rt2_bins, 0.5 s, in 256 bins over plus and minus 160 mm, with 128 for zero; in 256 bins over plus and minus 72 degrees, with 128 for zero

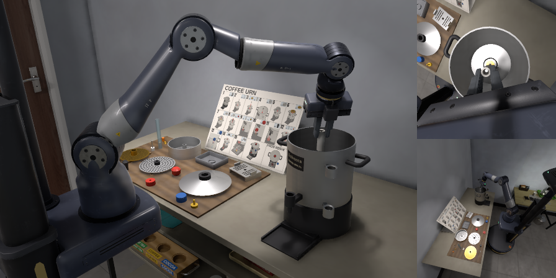R 540 -350 1069, 24 25 -94, 71 -70 0, 18. Base. Camera -342 -832 1460, 64 67 -38, 71 -70 -6

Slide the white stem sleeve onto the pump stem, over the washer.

0 128 128 76 128 128 128 223 128 128 128
